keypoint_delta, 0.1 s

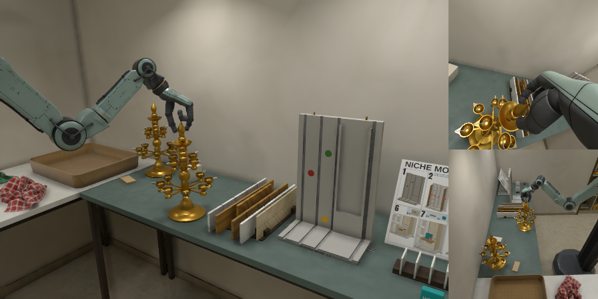R -177 312 1348, 0 100 0, 94 0 33, 17, tips 13 31 149, 29 81 151, 9 54 84, -13 50 74. Base. Camera 1484, -1 29 96, 100 3 0

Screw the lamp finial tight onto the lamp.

R500500500513500504488500495t487510500i511490500m500500500r500500499
